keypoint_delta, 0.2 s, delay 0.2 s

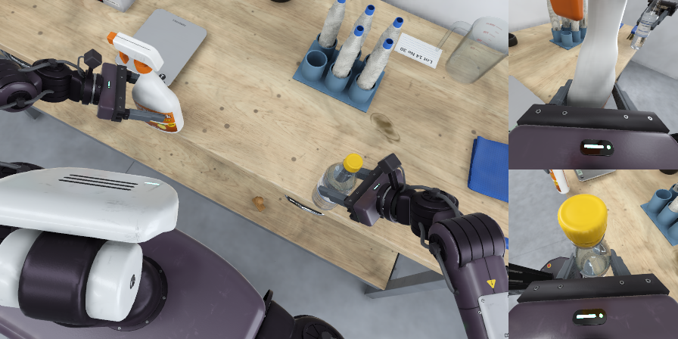R 213 700 262, -54 67 51, 70 1 72, 57. L -159 722 446, 91 40 8, 9 -1 -100, 73. Camera 1508, 6 93 37, 100 -7 0

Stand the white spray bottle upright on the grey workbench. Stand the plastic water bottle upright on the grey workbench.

R516494565522500535524499505 L570492560501499514500497495
